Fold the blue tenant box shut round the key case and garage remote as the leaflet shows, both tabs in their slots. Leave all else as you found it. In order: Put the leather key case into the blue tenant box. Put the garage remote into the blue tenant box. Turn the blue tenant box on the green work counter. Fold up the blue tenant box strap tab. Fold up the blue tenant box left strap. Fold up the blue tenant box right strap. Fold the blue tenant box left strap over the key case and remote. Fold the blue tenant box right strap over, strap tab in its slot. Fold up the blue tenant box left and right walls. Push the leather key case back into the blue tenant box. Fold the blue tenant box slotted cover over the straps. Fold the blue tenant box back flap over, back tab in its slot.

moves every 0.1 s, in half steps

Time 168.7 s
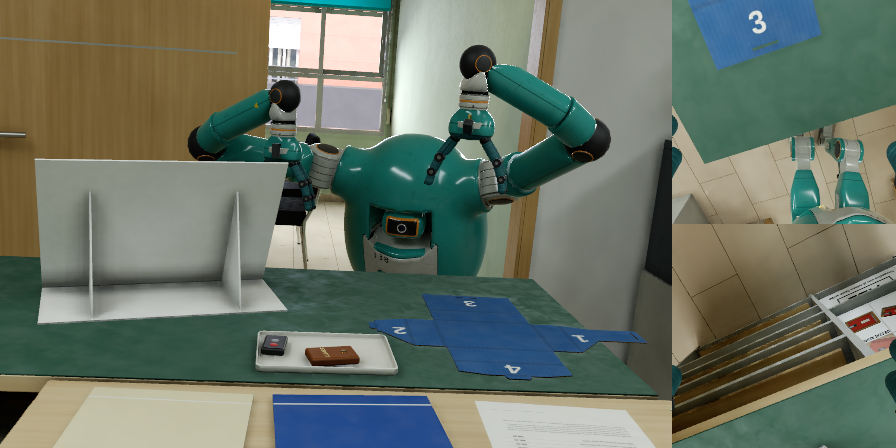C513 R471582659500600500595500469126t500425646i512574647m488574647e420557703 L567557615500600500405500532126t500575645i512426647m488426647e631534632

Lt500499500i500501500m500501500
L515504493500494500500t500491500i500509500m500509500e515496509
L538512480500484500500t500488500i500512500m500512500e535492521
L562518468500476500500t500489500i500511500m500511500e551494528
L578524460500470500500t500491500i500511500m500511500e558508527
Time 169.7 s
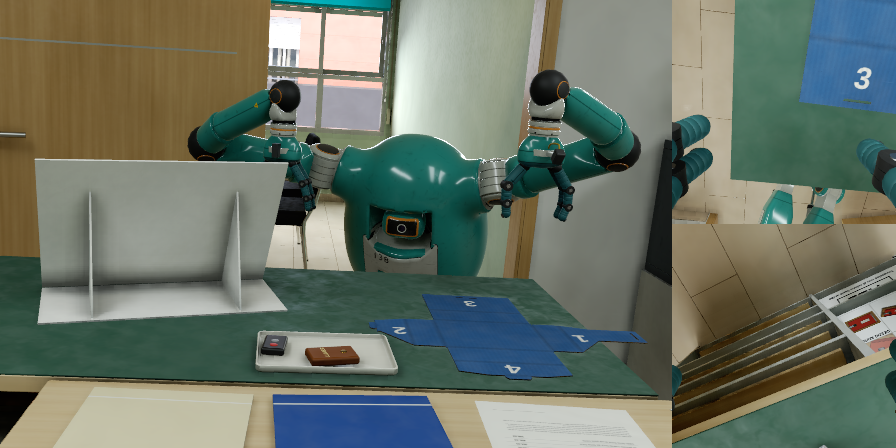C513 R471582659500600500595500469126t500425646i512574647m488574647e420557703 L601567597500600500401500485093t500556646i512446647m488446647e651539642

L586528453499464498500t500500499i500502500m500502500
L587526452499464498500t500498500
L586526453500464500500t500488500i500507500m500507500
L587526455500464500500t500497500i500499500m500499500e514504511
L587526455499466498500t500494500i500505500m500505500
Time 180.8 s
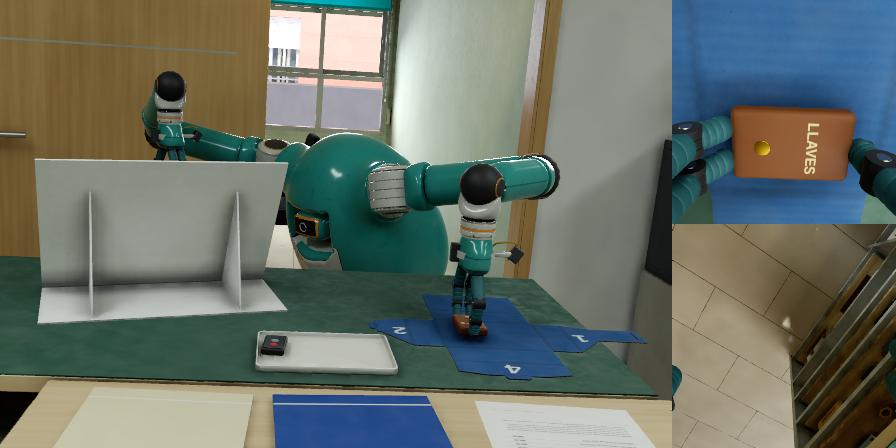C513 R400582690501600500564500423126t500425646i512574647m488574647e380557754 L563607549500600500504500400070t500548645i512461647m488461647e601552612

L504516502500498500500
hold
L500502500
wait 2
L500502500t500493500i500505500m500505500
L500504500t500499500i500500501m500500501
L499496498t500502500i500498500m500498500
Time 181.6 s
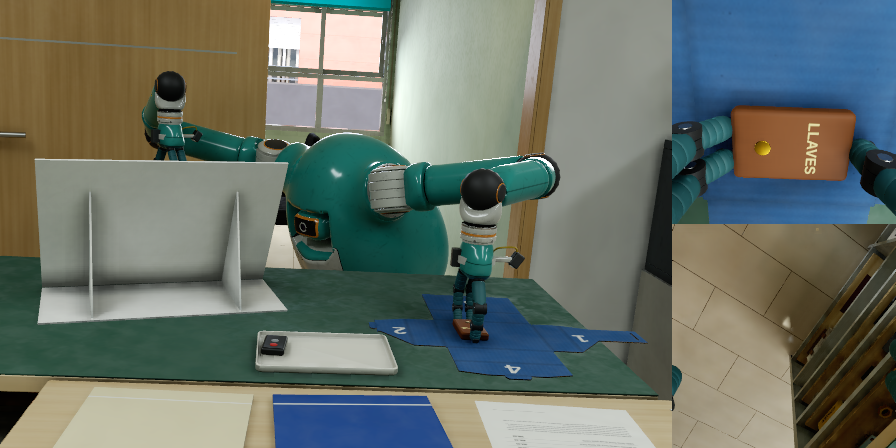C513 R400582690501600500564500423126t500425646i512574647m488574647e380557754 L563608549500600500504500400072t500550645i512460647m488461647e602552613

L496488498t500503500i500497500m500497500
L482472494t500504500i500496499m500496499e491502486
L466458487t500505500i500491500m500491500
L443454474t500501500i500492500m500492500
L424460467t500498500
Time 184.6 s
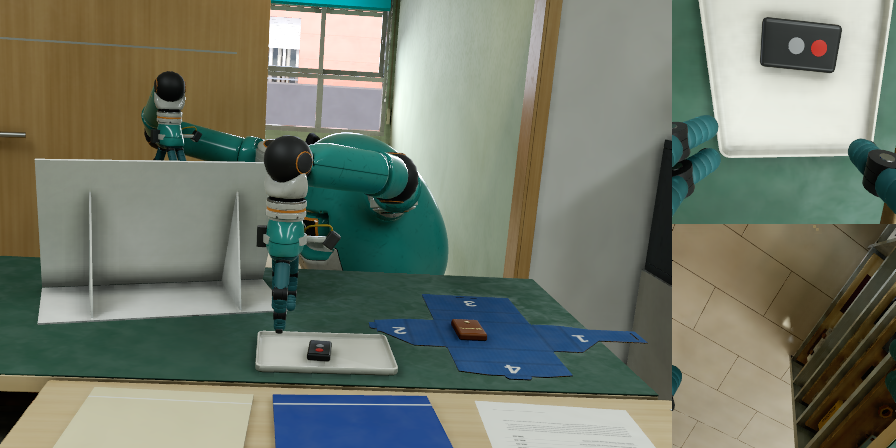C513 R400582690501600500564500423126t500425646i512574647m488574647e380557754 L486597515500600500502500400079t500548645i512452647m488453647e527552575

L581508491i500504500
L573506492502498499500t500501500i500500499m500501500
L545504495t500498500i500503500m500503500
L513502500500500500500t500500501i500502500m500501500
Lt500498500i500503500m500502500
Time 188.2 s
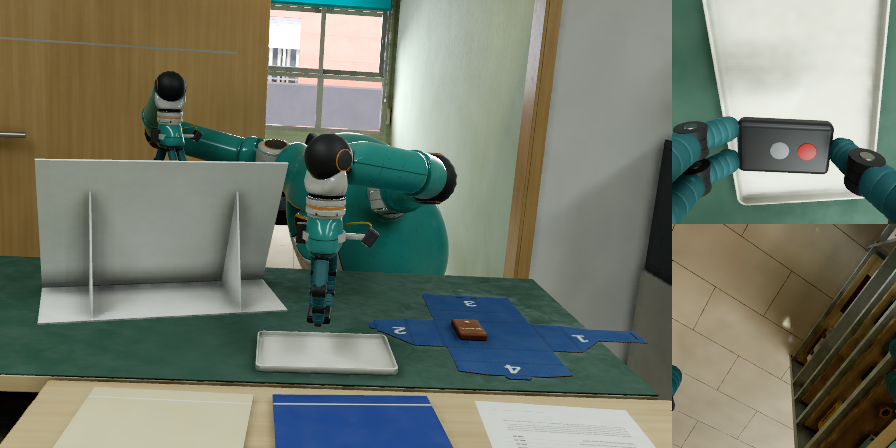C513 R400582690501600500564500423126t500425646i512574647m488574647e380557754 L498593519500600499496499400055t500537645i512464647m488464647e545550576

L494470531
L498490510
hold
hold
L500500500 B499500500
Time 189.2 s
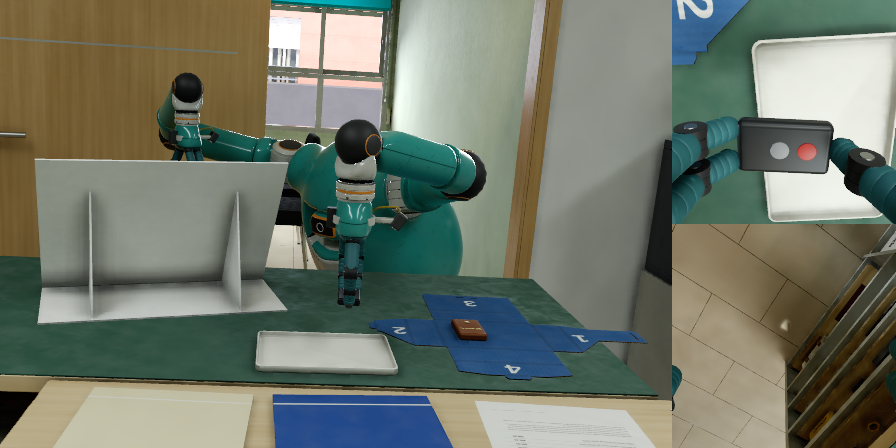C513 R414582692501600500566500424126t500425646i512574647m488574647e393557756 L513590527500600500498500400055t500537645i512464647m488464647e562549581

B446524509
B448523508
B453521508
B461518507
B472513505
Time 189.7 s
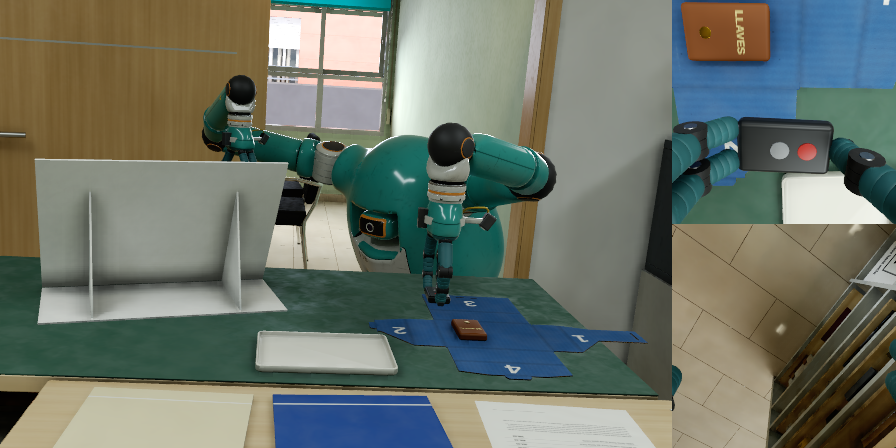C513 R444582697500600500568500427126t500425646i512574647m488574647e420557760 L548589535500600500501500400055t500537645i512464647m488464647e595549590

B485506502
B494503501
B495506504
B488513508
B480520512
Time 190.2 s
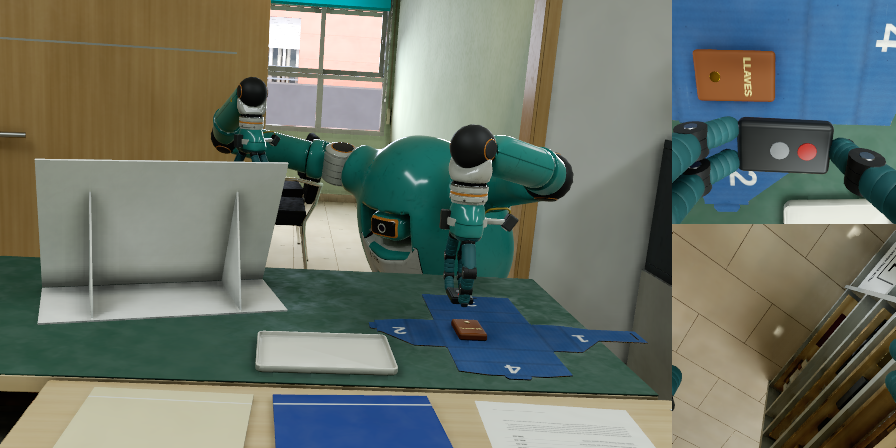C513 R450582696501600500569499428126t500425646i512574647m488574647e427557759 L557590536501600500503500400055t500537645i512464647m488464647e604549592

B473525515
B469529518
B467532519
B466533519
B466533519
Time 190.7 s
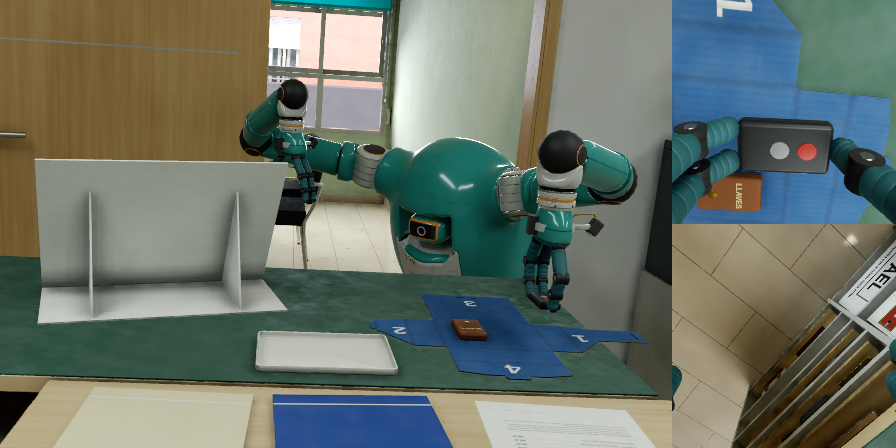C513 R477582689501600500574500432126t500425646i512574647m488574647e448557750 L594590536500600500509500400055t500537645i512464647m488465647e636549595

B468530519
B472526517
B478522513
B484517509
B491510506
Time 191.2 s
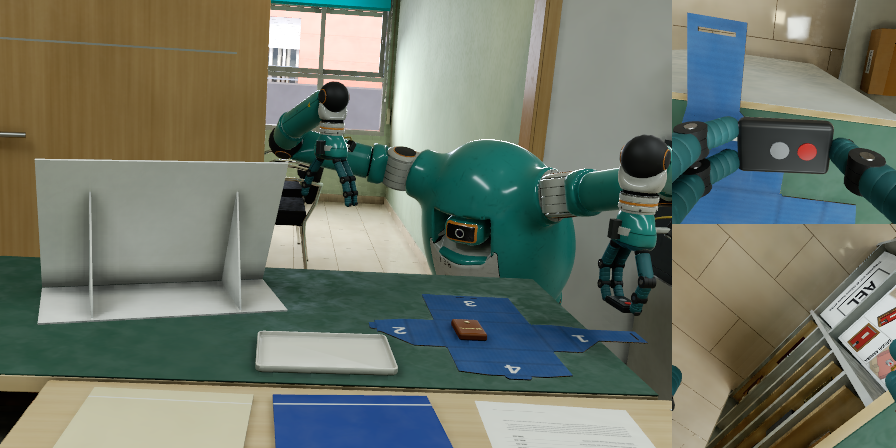C513 R499582684500600500577500437126t500425646i512574647m488574647e467557743 L625590538500600500515500401055t500537645i512464647m488465647e663549599

hold
hold
hold
hold
hold
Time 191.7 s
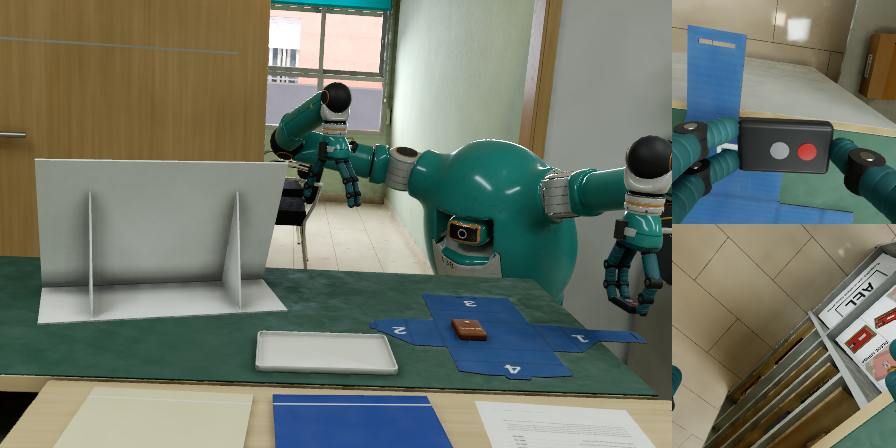C513 R500582683501600500578500437126t500425646i512574647m488574647e468557742 L626590538500600500515500401055t500537645i512464647m488465647e665549599

hold
hold
L481502505500502500500
L458504511
L437506518500504500500
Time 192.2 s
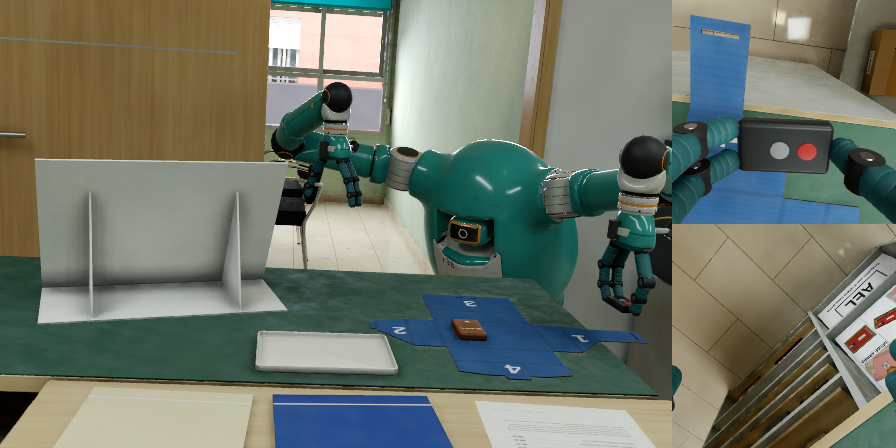C513 R500582683500600500578500437126t500425646i512574647m488574647e468557742 L622590539500600500514500401055t500537645i512464647m488465647e663549599

L424510521500506500500
L414514524500508500500
L408518523500508500500
L407524525501506502500
L411530524501506502500
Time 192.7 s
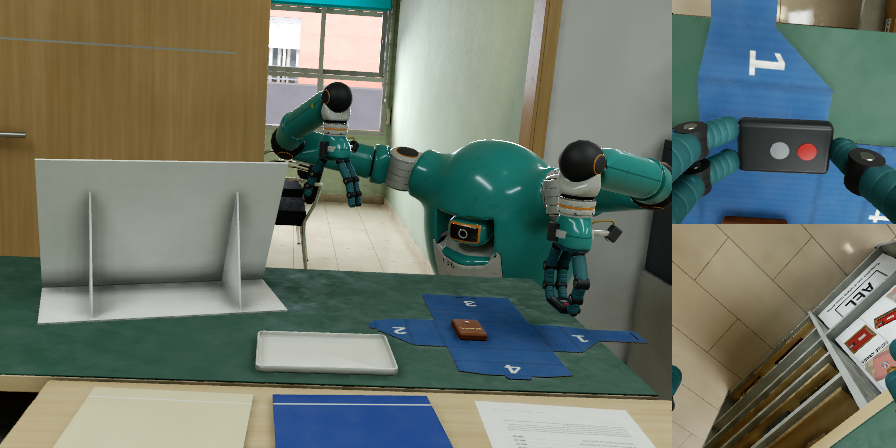C513 R500582683500600500578500437126t500425646i512574647m488574647e468557742 L599594545500600500508500400055t500537645i512464647m488465647e652551595

L422534522500506500500
L437536518500506500500
L455536514
L468534508
L479530506498502501500e490504498
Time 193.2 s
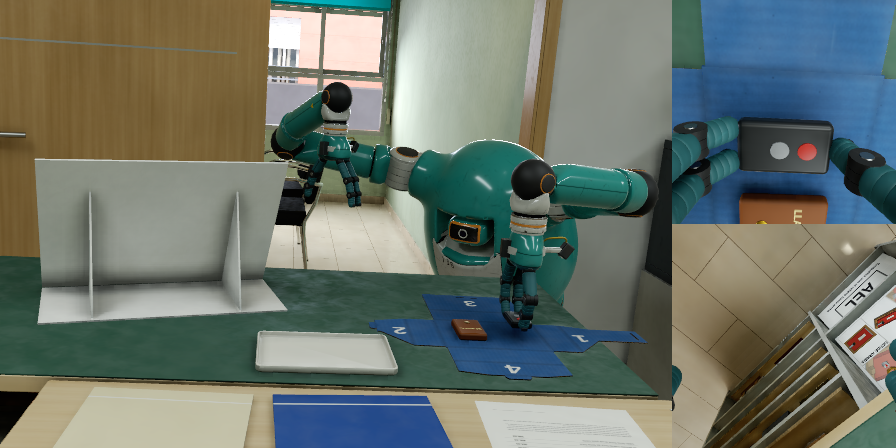C513 R500582683500600500578500437126t500425646i512574647m488574647e468557742 L583604550500600500504500400055t500537645i512464647m488465647e643555593

L488526504
L496520501
L499516498
L499510498
hold
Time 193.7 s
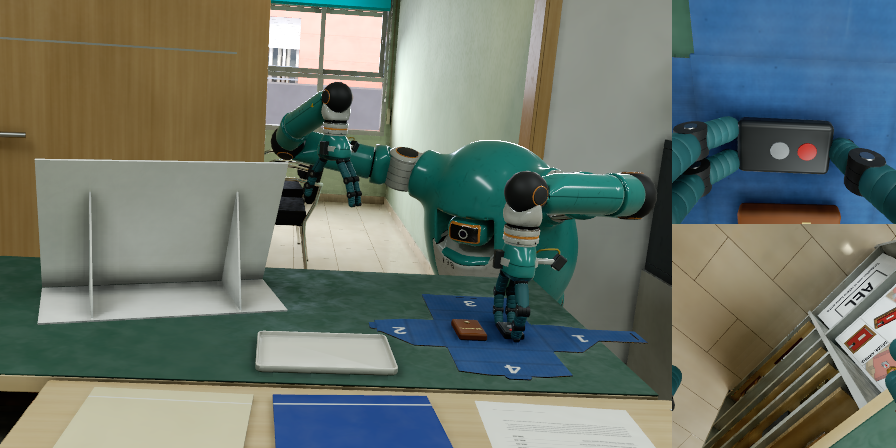C513 R500582684500600500578500437126t500425646i512574647m488574647e468557742 L581608550500600500503500400055t500537645i512465646m488465646e642556593

hold
L499500498500500500500
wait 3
Lt500490499i500508499m500508499
Lt500496500i500503500m500503500
Lt500501500i500499500m500499500
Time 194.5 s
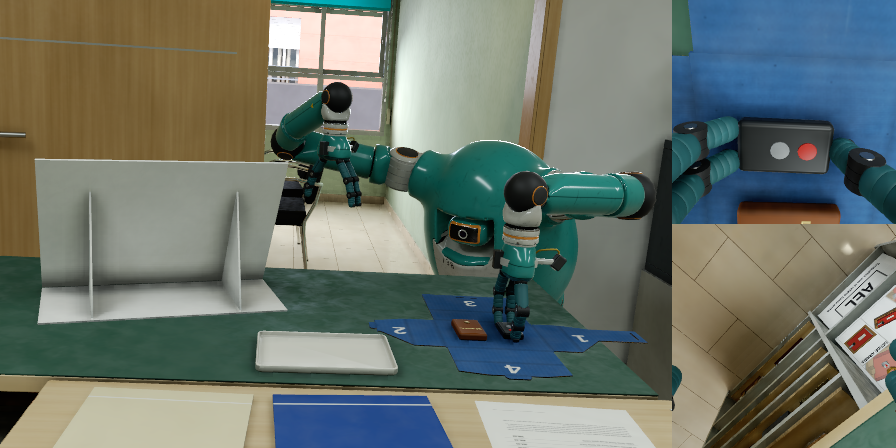C513 R500582683500600500578500437126t500425646i512574647m488574647e468557742 L581608550500600500503500400056t500537646i512464647m488464647e642556593

Lt500502500i500498500m500498500
Lt500503500i500497500m500497500
Lt500504500i500496500m500496500
Lt500510500i500489500m500489500
Lt500517500i500478500m500479500
Lt500522500i500470498m500470498
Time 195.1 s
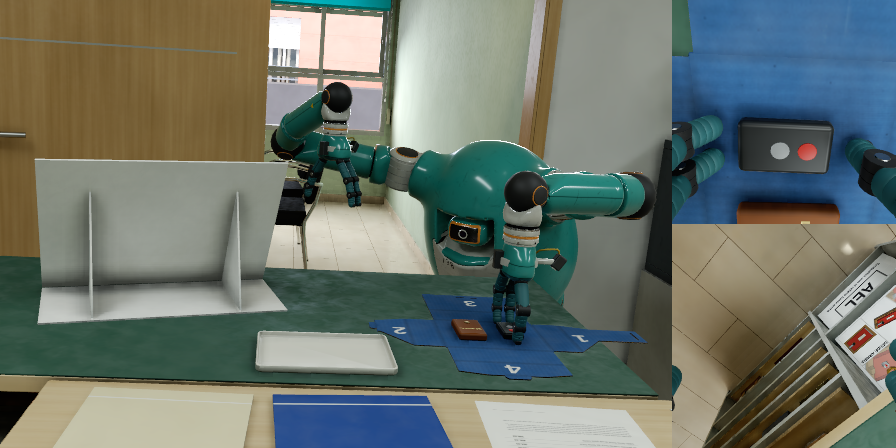C513 R500582683500600500578500437126t500425646i512574647m488574647e468557742 L581608550500600500503500400085t500551646i512449647m488449647e642556593

L500502500t500526500i500462495m500463496
Lt500520499i500480498m500482499
Lt500511500i500492500m500492500
Lt500504499i500503502m500503501
Lt500501500i500504502m500502501
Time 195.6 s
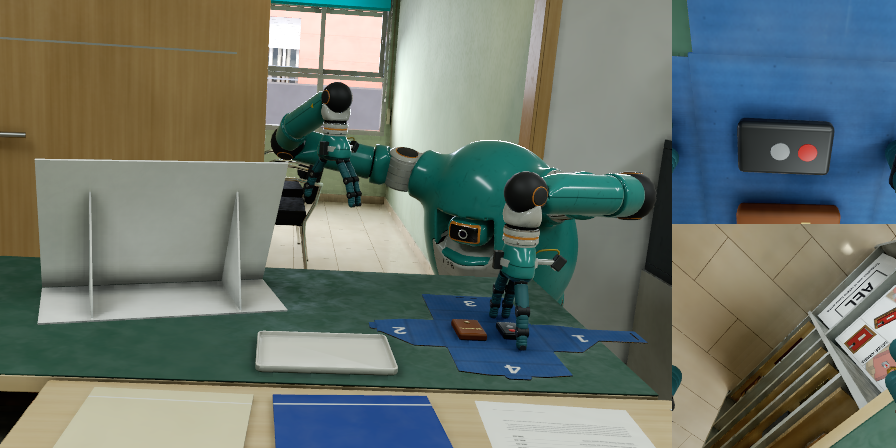C513 R500582683500600500578500437126t500425646i512574647m488574647e468557742 L581609550500600500503500400126t500574646i512424646m488425646e642556593

hold
L500496500
L500492500
L498488501
L498486501
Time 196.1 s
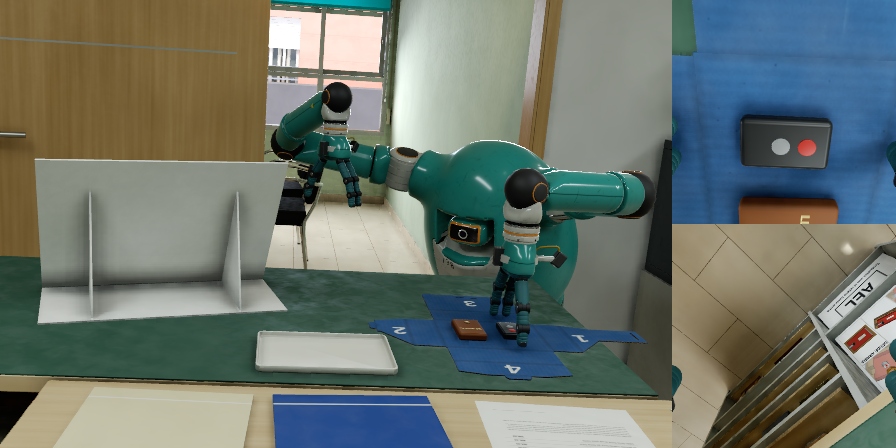C513 R500582683500600500578500437126t500425646i512574647m488574647e468557742 L581607550500600500503500400126t500575646i512426646m488426646e642555593

L500484500
L500484500
L500480500
L497474500
L493470498
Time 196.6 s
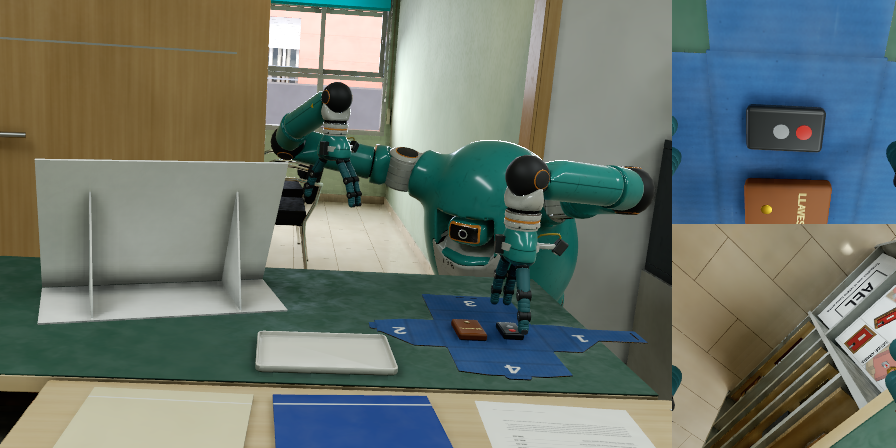C513 R500582683500600500578500437126t500425646i512574647m488574647e468557742 L581601550500600500503500400126t500575646i512426646m488426646e641553594

L487470497
L479484496
L469502494
L468518495
L471526496
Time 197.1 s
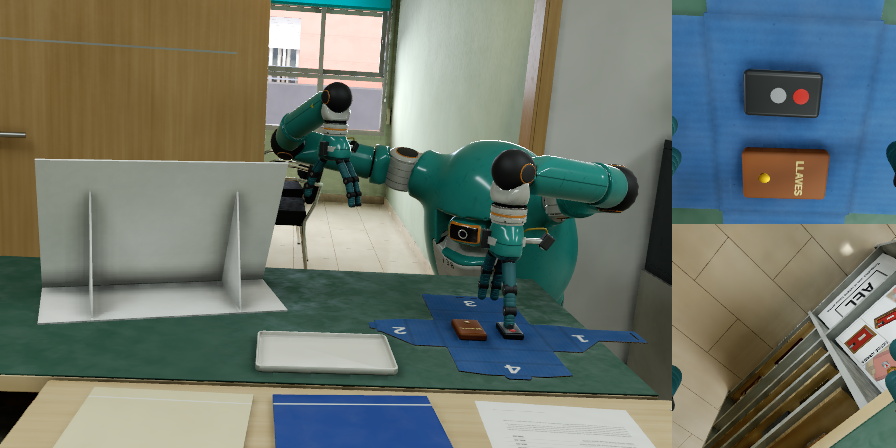C513 R500582683500600500578500437126t500425646i512574647m488574647e468557742 L574600549500600500503500400126t500575646i512426646m488426646e633553594

L482522497
hold
hold
hold
L500516500
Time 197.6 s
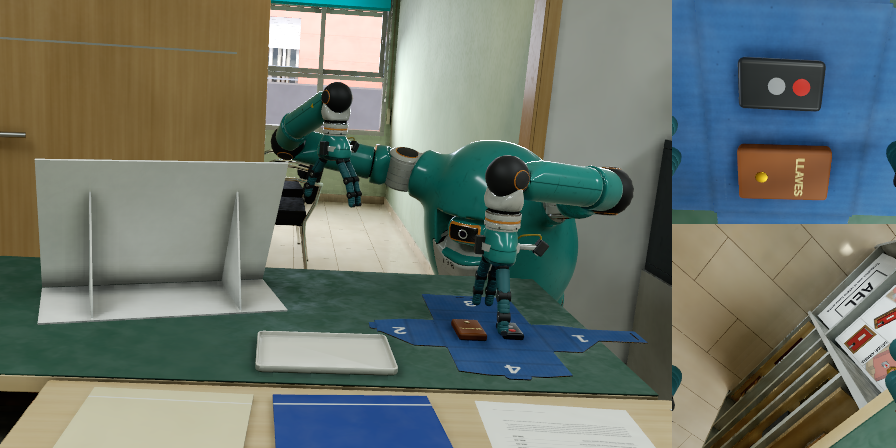C513 R500582683500600500578500437126t500425646i512574647m488574647e468557742 L572602549500600500503500400126t500575646i512426646m488426646e631554594

L500530500
L502528499
L502520499
L500518500
L500516500
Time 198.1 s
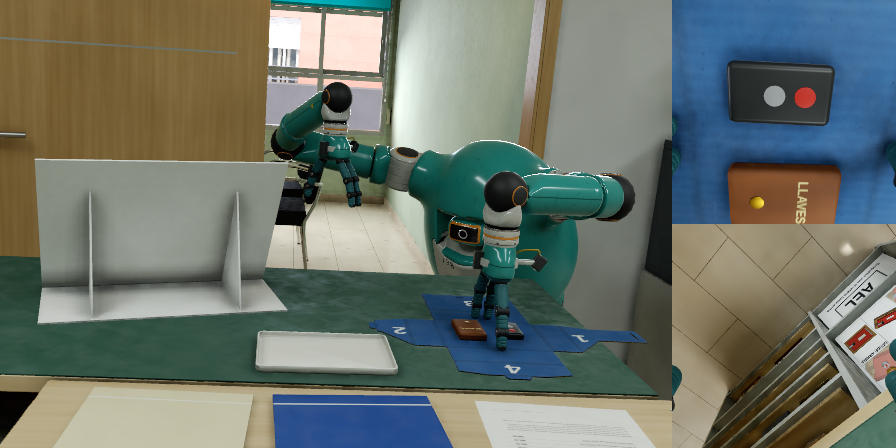C513 R500582683500600500578500437126t500425646i512574647m488574647e468557742 L572609549500600500503500400126t500575646i512426646m488426646e632557593

hold
L500506500
hold
Lm500501501
L500506503
L504508515499508498500
L510510528499516498500
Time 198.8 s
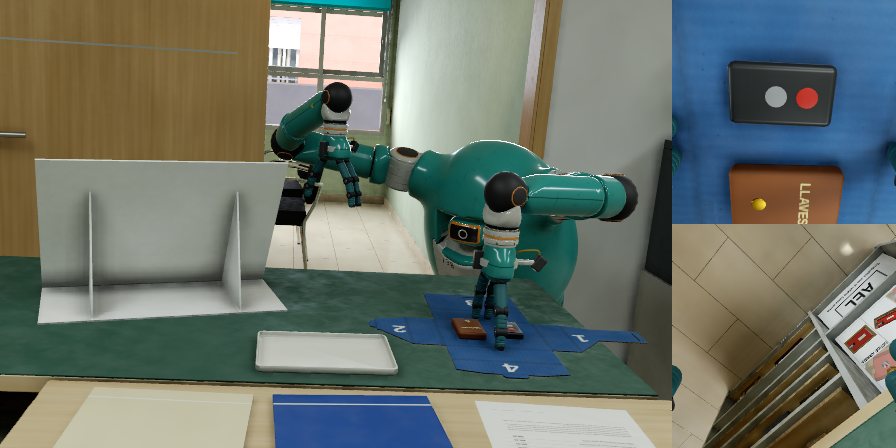C513 R500582683501600500578500437126t500425646i512574647m488574647e468557742 L573609551500600500500500400126t500576645i512426646m488426647e633557593

L514510543500522500500
L516510557500528500500
L513510570499528498500m500501500
L508510576500528497500
L496510578500528497500
